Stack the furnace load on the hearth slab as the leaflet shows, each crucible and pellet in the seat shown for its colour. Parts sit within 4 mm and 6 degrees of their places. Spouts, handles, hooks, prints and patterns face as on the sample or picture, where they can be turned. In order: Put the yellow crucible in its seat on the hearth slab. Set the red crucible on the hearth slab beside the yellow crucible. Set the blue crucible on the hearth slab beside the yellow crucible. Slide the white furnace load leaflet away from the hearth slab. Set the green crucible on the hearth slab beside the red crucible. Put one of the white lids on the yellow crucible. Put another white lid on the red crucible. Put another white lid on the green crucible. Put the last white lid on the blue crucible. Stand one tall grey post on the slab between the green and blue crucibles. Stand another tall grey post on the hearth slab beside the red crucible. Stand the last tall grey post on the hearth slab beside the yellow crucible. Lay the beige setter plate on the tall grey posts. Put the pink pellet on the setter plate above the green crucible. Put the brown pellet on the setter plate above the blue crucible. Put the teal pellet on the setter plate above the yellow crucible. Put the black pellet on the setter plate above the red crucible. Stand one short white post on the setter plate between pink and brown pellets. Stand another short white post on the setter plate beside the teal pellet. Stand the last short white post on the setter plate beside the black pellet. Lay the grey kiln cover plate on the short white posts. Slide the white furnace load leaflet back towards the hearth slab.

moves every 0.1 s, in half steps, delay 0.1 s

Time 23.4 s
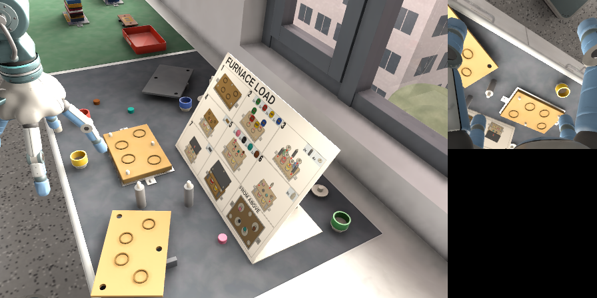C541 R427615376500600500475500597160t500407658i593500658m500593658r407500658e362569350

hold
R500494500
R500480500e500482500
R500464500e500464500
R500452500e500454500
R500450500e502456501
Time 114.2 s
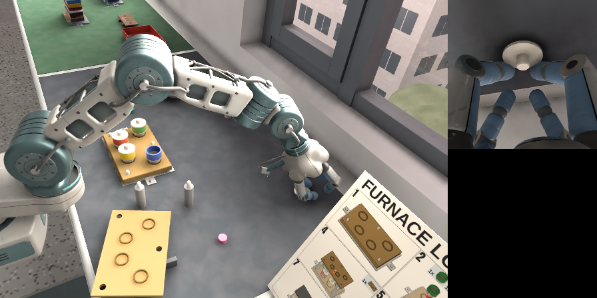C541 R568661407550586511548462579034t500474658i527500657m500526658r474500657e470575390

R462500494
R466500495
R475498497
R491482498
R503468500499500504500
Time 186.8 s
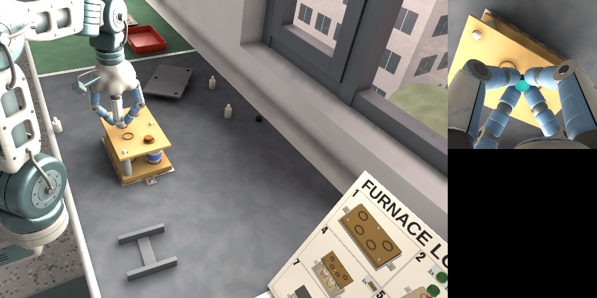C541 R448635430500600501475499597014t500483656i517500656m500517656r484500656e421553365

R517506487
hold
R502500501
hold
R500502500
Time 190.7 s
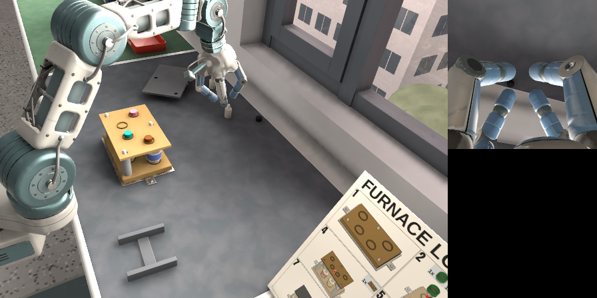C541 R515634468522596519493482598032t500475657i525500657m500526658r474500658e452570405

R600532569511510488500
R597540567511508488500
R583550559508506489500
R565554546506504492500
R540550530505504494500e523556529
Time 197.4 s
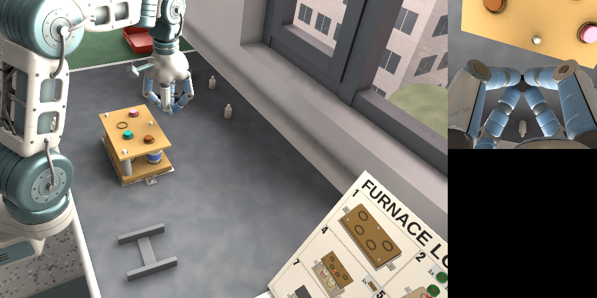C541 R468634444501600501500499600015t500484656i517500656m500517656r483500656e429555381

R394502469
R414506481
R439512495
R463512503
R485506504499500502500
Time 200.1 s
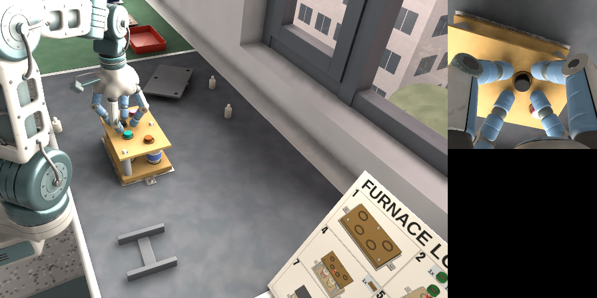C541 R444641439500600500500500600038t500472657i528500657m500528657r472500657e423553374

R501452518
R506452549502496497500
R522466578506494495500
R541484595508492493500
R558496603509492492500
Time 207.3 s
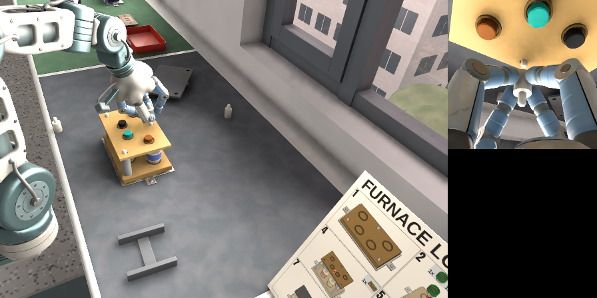C541 R462634441524591533473474593018t500482656i519500656m500519657r482500657e418553358

R502512501495500504500
R500512500495500504500i488499494m501490495r511499495
R500510500495500504500i488499494m501490495r511499495
R502512501i488499494m501490495r511499495
R502512501499500502500i488499494m501490495r511499495
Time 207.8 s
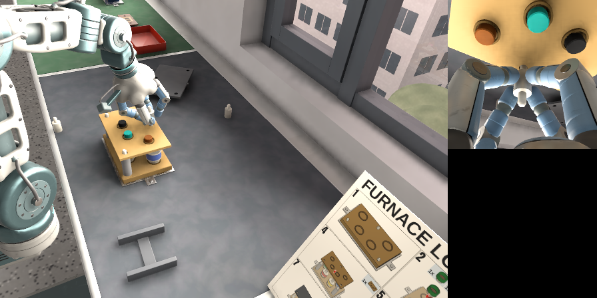C541 R462637442520594528474477594018t500482656i519500656m500519656r482500657e420553362

R500510500i488499494m501490495r511499495
R500510500i488499494m501490495r511499495
R500510500i488499494m501490495r511499495
Ri488499494m501490495r511499495
Ri488499494m501490495r511499495
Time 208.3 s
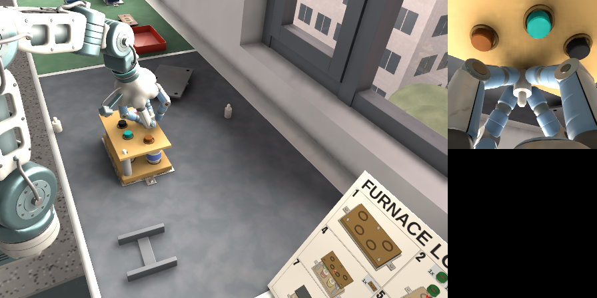C541 R462640442520594528474477594018t500482656i519500656m500519656r482500657e420553363

Ri488499494m501490495r511498495
R500502500i488498494m501490495r511498495
Rt500504498i492499496m501493497r508499497
R500500500t500501499i498500499m500498499r502500499
Rt500499500i501500500m500501500r499500500
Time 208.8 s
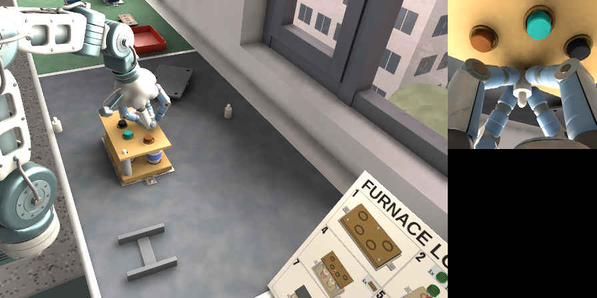C541 R462640442520594528474477594018t500482656i519500656m500519656r482500657e420553362

R500500500t500497500i503500500m500503500r497500500
Rt500496500i504500500m500504500r496500500
hold
Rt500497500r496500500
Ri502500500
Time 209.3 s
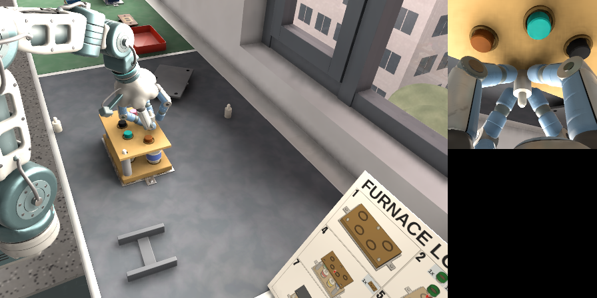C541 R462640442520594528474477594026t500477656i522500656m500523657r478500657e420553362

hold
R500498500i502500501
R500496500
R500496500m500501500
R500492500t500499501m500502500
R500474500i501500500r499500500
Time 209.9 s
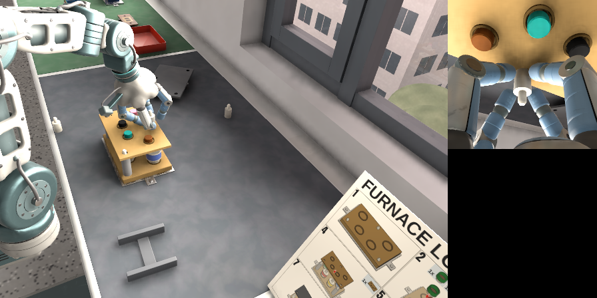C541 R462639442520594528474477594029t500476656i525500657m500524657r475500657e420553362

R502456501t500499501m500501501
R509446512497500500500
R524450528495500504500t500499500
R557470557491500506500
R586494579490500507500
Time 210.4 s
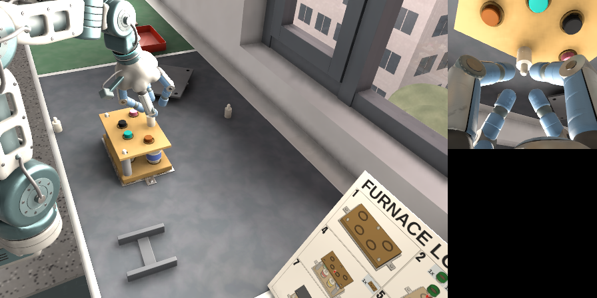C541 R466628446518595526474479594032t500474657i526500657m500526658r474500657e423553369

R599512588487500508500m500501500e578536627
R600518587487500508500
R600520584487500508500
R600522587487500508500
R599528588487500508500
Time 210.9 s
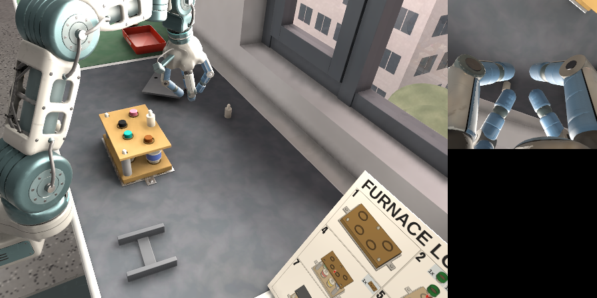C541 R489630465511598515475488596034t500474657i526500657m500526658r474500657e441563396

R592532581490502507500
R569532558492502504500
R544528538496500502500
R531522528497500500500
R533524527e511536556
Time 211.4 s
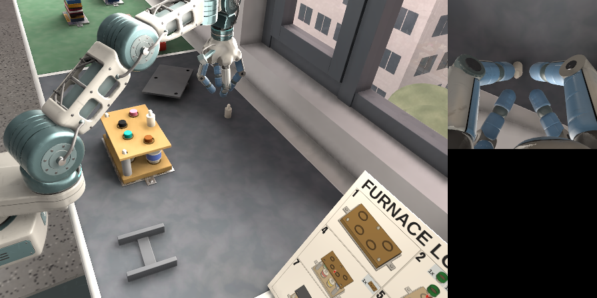C541 R509638483504600505476496597034t500474657i526500657m500526658r474500657e458582426

R527530527499500502500
R519532519e505530536
R514524508e503516520
Re502502504
hold
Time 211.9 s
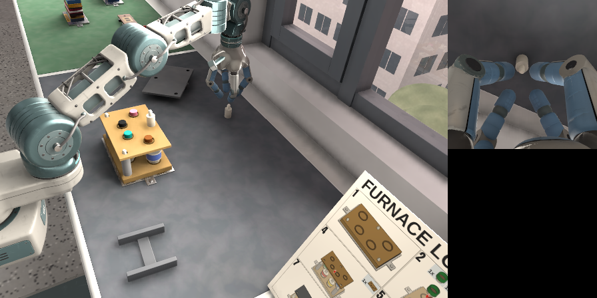C541 R515645487503600503476498597034t500474657i526500657m500526658r474500657e461590436

hold
R500500500500500500500
hold
R500502500t500497500i503500500m500503499r497500500
R502518501
R502540501m500502500e498502496
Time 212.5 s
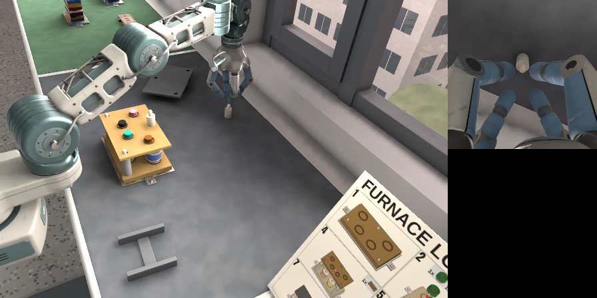C541 R515645488503600504476497597035t500473657i526500657m500527658r474500657e461590436

R502556501e495498496
R500560500e497500498
R502552501
R500538500
R500518500
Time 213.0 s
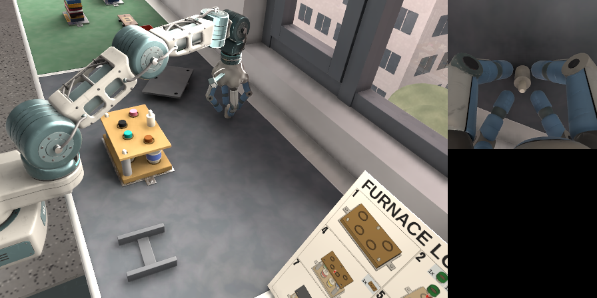C541 R515659488503600504476497597039t500471657i529500657m500529658r471500657e461592436

hold
hold
hold
Rt500504500i496500500m500495500r504500500
Rt500512500i489500500m500488500r512500500
Ri489500500m500488500
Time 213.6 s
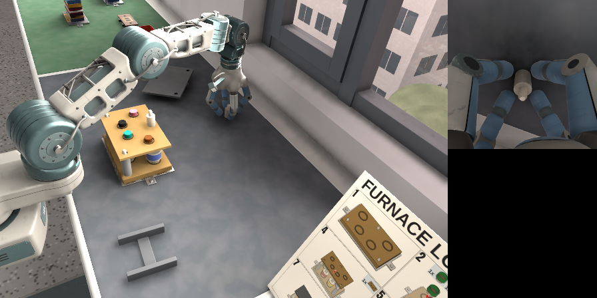C541 R515661488503600504476497597035t500473657i527500657m500527658r473500657e461592435

Rt500501499i498500499m500497499r502500499
Rt500504498i492500497m500492497r507500497
Rt500509495i486500493m500486492r513500493
R500498500t500513495i482500492m500481491r518500492
R498476499t500511495m500483491
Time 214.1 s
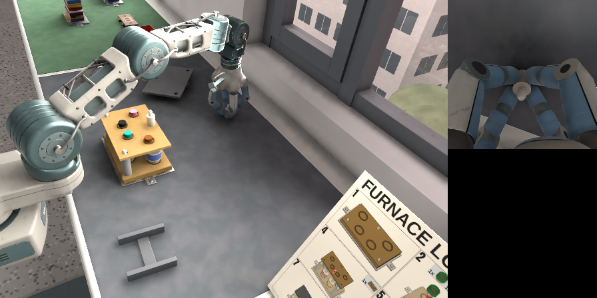C541 R515661488503600504476497597017t500482656i518500656m500517656r482500656e461592435

R497450498i484500492r516500492
R490416490
R481394479
R465392457495500504500e486450462
R449406435490500507500e486448442
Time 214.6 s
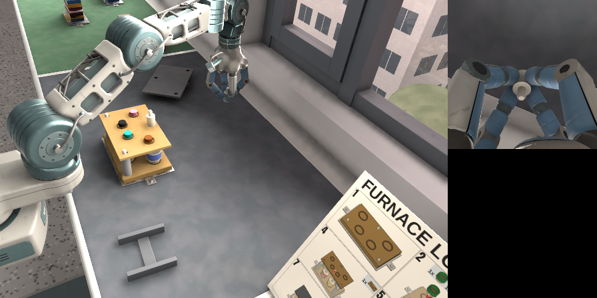C541 R511639483503600503476498597017t500482656i518500656m500517656r482500656e458583431

R435432417488500509500e478440419
R421458404490500510500e460434406
R414478401494500508500e449438390
R413490399e446444381
R415500397
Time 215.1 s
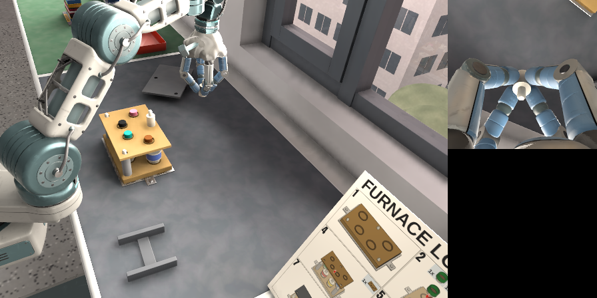C541 R491627460498600497476502597017t500482656i518500656m500517656r482500656e449569405

R413504396
R412504397
R415502397
R415502397
R413504398500500503500
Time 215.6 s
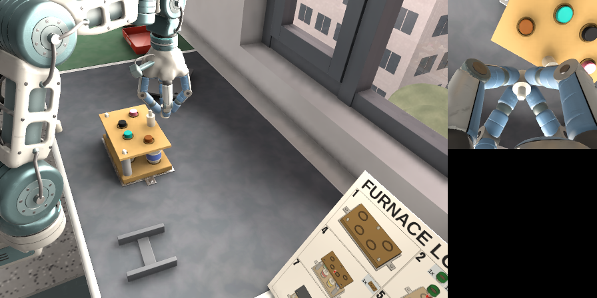C541 R468628432498600497476502597017t500482656i518500656m500517656r482500656e429556375

R419510405503500500500
R427516414507500498500
R445522437506500495500
R465524459508500493500
R484518481505500494500
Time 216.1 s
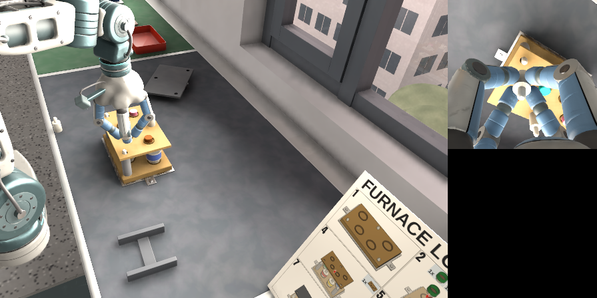C541 R452633413503600503476498597017t500482656i518500656m500517656r482500656e414553351

R493508492
hold
hold
hold
R502502501499500502500
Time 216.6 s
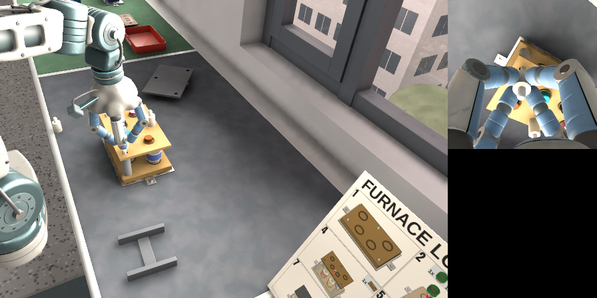C541 R451634412504600504476497597017t500482656i518500656m500517656r482500656e413553349

R500508503
R499512504496500502500
R498510503
R500510503497500500500m500485492
R500512500
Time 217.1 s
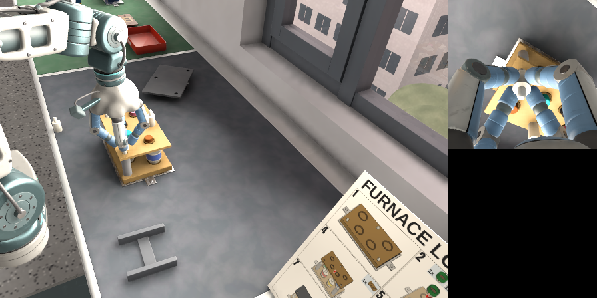C541 R451636413503600501476499597017t500482656i518500656m500517656r482500656e414553351

R500512500
R500510500
R500510500
R500508500
hold
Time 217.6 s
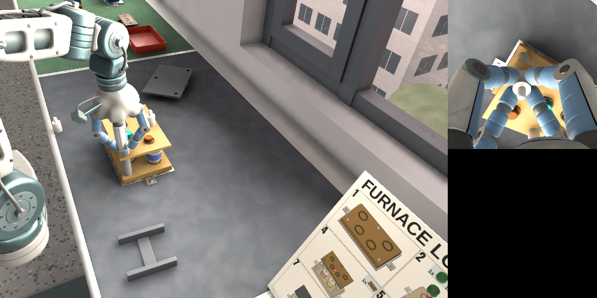C541 R451639413503600501476500597017t500482656i518500656m500517656r482500656e415553353

R500502500
hold
hold
R500500500
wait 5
Rt500505498i491500496m500492497r508500496
Rt500501500i501500500m500499500r501500500
Rt500498500i502500500m500502500r498500500
Rt500496500i504500500m500504500r496500500
Rt500491500i508500500m500509500r491500500
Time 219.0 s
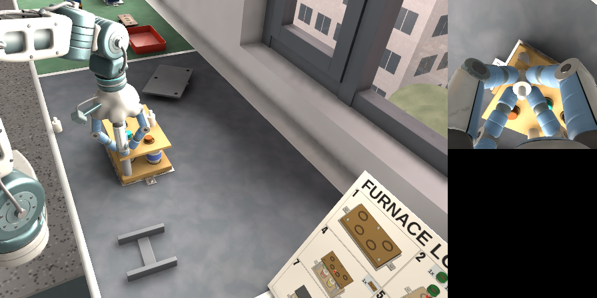C541 R451639413503600501476500597020t500480657i520500657m500519657r481500657e415553353

Rt500491500i509500500m500510500r491500500
Rt500494501r493500501
Ri503500501
R500488500
R500466500
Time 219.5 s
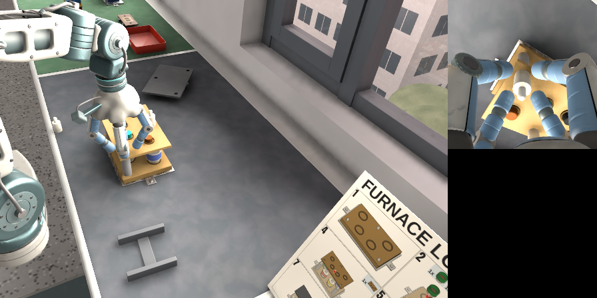C541 R451639413503600501476500597040t500471658i529500657m500529657r471500657e415553353

R487448510
R464444525
R438456546
R419476562
R408490571
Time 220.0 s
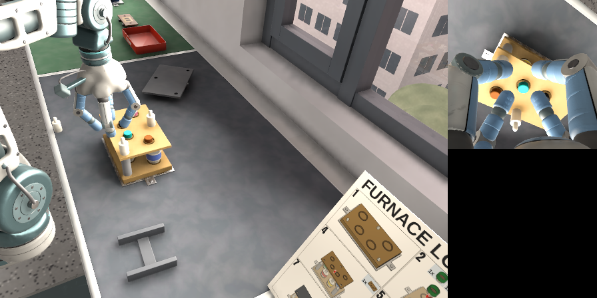C541 R439627422503600501476500597040t500471658i529500658m500529657r471500657e416553353

R401496573499498502500
R401500573499496502500
R401502573500494503500
R402508575499492504500
R404514573499490504500
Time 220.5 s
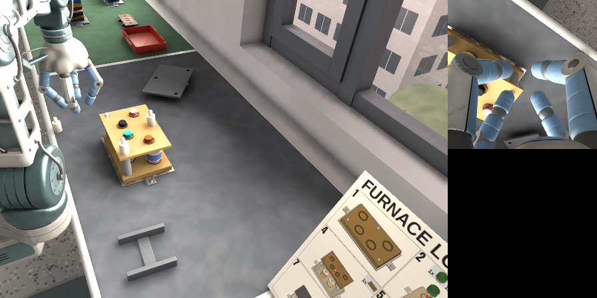C541 R413627441502600500472501596040t500471658i529500658m500529657r471500657e420553370

R405528571500492503500
R410544568500492503500e474514583
R427562555500494503500
R450574537502496504500
R472572524
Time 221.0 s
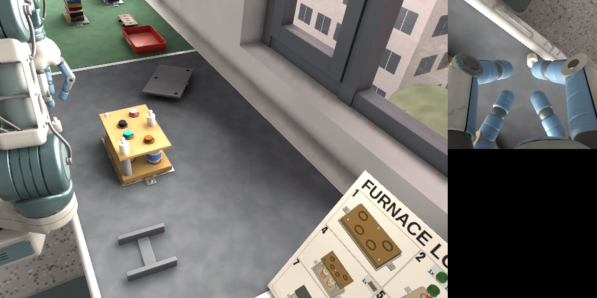C541 R392639457501600499466501594040t500471658i529500658m500530657r471500657e414556391

R487558510
R498536503
R503516500
hold
hold
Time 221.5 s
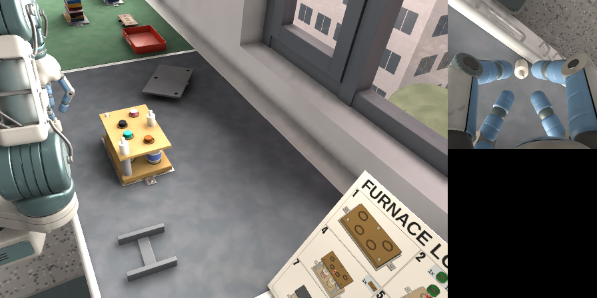C541 R390648458500600500466500594040t500471658i529500658m500530657r471500657e413558394

R500500500
R502510501
R504526505
R504540505
R503548502
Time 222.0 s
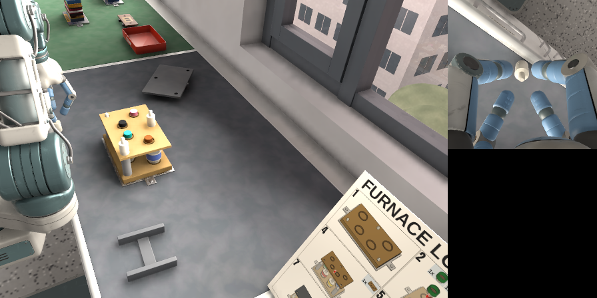C541 R390652459500600500466500594040t500471658i529500658m500530657r471500657e413558396

R500546500
R500536500
R500522500
R500508500500500500500
hold
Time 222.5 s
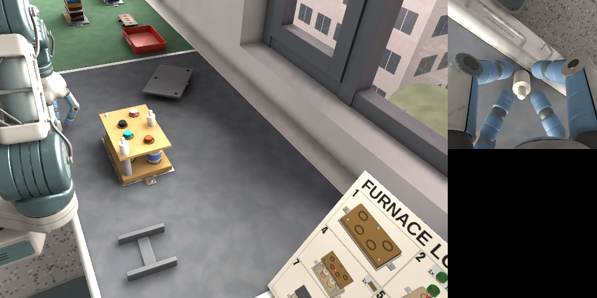C541 R391661459500600500466500594040t500471658i529500658m500530657r471500657e411560400

hold
Rt500506500i493500500m500495501r506500500
Rt500512500i487500500m500489501r512500500
Rt500513500m500489500r512500500
Rt500506500i494500500m500494500r505500500
Rm500494500
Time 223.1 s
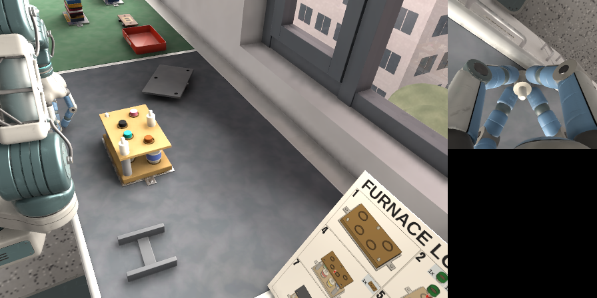C541 R390661459500600500466500594020t500482658i519500658m500520658r480500658e411560400

Rt500505497i492500496m500493497r508500496
Rt500509495i485500492m500487493r515500492
Rt500510495i484500492m500486492r516500492
R500496500t500510495i484500492m500486492r516500492
R500476500
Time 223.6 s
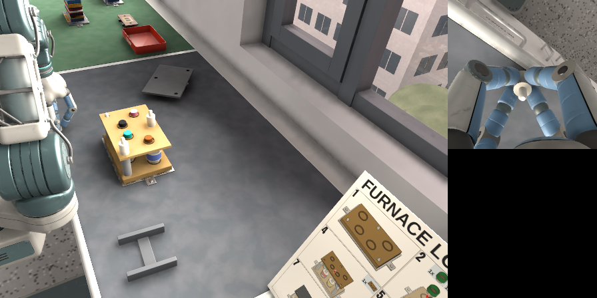C541 R391661459500600500466500594017t500483657i517500657m500519657r481500657e411560400

R503450500
R514418498m500486493
R529398494t500510495i484500491m500485492r517500491
R555398486t500511495i483500491m500484492r518500491
R581412481t500511494i482500490m500483491
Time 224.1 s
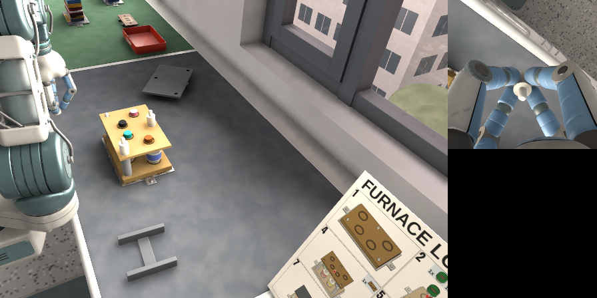C541 R395642458500600500466500594017t500483657i517500657m500519657r482500657e415557393

R603442475r518500490
R616470471
R612492473
R599502477
R575508483
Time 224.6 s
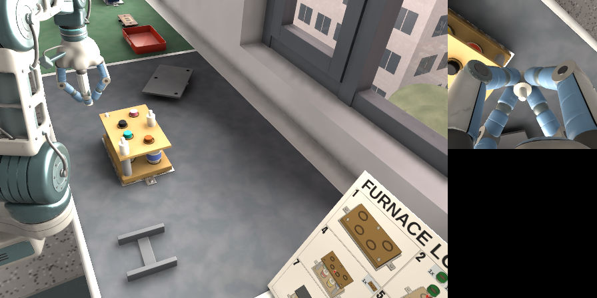C541 R422632451499600500466500594016t500483657i517500657m500519657r482500657e421554381

R550510487
R525508493
hold
hold
hold
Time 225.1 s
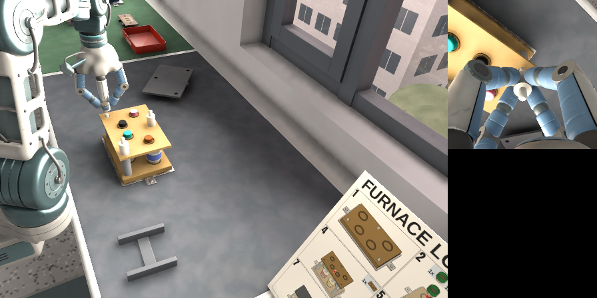C541 R432633449500600500466500594016t500483657i517500657m500519657r482500657e422554379

hold
hold
R500504500
R500510500
R500512500
R500510500
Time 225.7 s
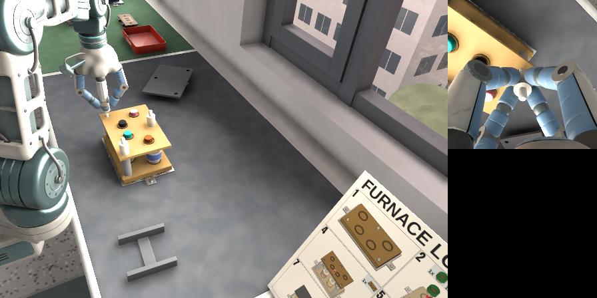C541 R431634449500600500466500594016t500483657i517500657m500519657r482500657e422554379

R500510500
R500512500
R500512500
R500512500
R500510500
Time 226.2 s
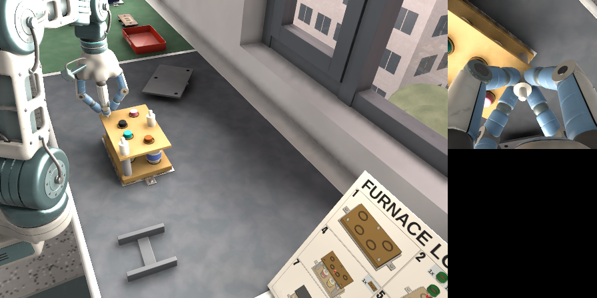C541 R431637449500600500466500594016t500483657i517500657m500519657r482500657e422555380

R501508498
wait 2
Rt500508496i486499493m499487493r514499493
Rt500503499i495500498m500496498r505500498
Rt500499500i501500500m500501500r499500500
Rt500497500i503500500m500503500r497500500
Rt500495500i505500500m500505500r495500500
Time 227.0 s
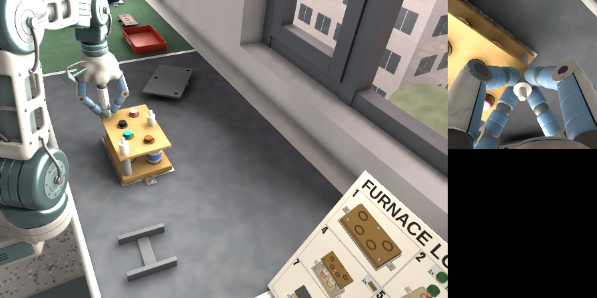C541 R431639449500600500466500594019t500482657i518500658m500520657r480500657e422555380

Rt500492500i509500500m500507500r492500500
Ri507500500m500505500r495500500
hold
R499496502i501500500
R499482502
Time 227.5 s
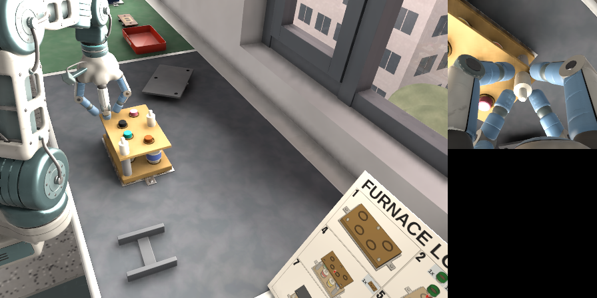C541 R431639449500600500466500594034t500474657i527500658m500526657r474500657e422555380

R500462500
R500444500
R500438500
R500460500
R500486500
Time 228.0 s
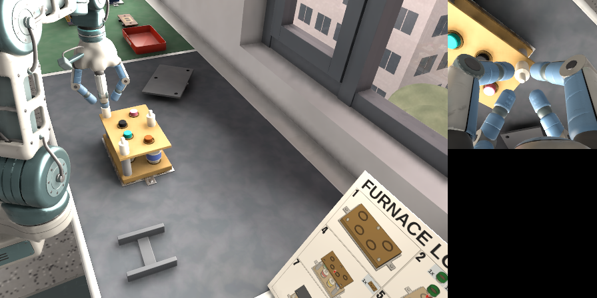C541 R431627449500600500466500594034t500473657i526500658m500527657r474500657e422554378

hold
hold
R493492510t500494500i507500500m500507500r493500500
R489486522t500482500i519500500m500518500r481500500
R496486539500498500500t500471500i529500500m500529500r470500500
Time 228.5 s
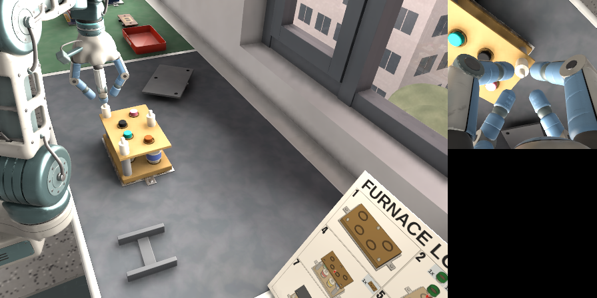C541 R431626450500600500466500594037t500472657i527500658m500528657r473500657e422554379

R508490553500496500500t500465500i536500500m500536500r464500500e505518551
R518496566500494500500t500463500i539500500m500539500r461500500e510520564
R524502575500494500500t500464500i540500499m500540499r460500499
R530504584500494500500t500468495i540500492m500539493r461500493
R534506585501492498500t500463485i539500484m500539484r461500484
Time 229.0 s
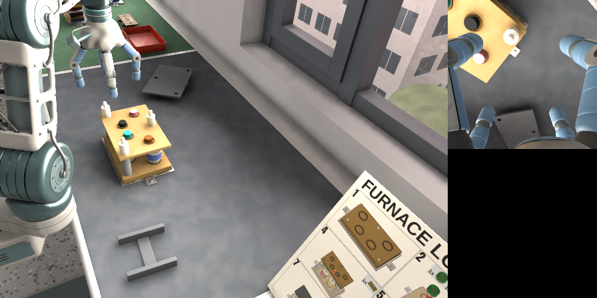C541 R434624467500600499462501593149t500415658i583500659m500583658r417500658e426559398

R536508582503490500500
R536512582503490500500t500484490
R538516580501492498500
R538518580501492498500
R538518580501490498500
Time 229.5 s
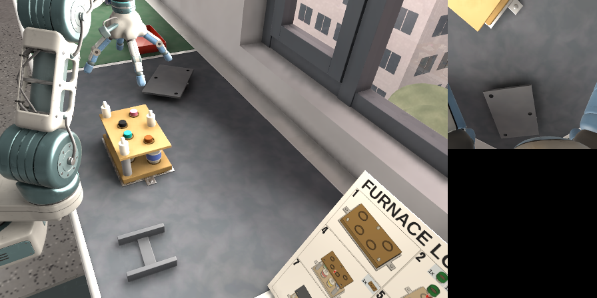C541 R443626487500600499455501589160t500384643i615500644m500614644r385500643e429565416

R538520580503490500500e508528583
R536522579503492500500e504524582
R536524579503492500500e500526584
R537530577503492500500e501536586
R535536573501492498500
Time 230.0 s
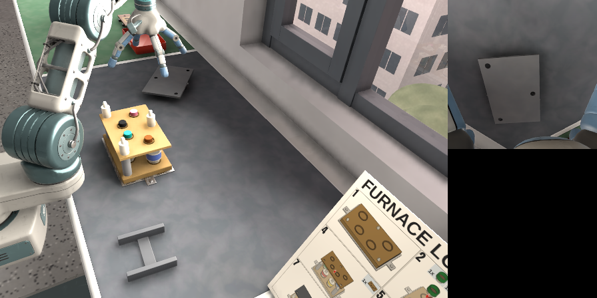C541 R453632508500600499448500585160t500384643i616500643m500614644r384500643e432574440

R532542564501494498500
R527544557501494498500
R521542545
R517540535501498498500
R515534524503498500500
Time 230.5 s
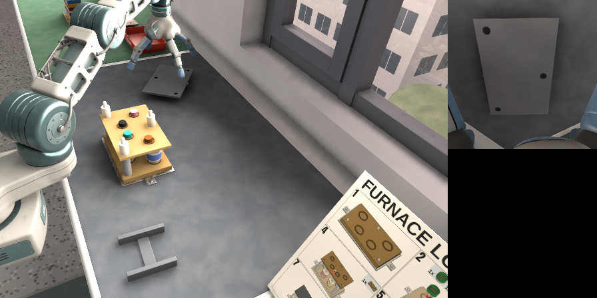C541 R461643525500600499443501582160t500384643i616500643m500614644r384500643e433591461

R509528514
R504514508
hold
R500500500500500500500
hold
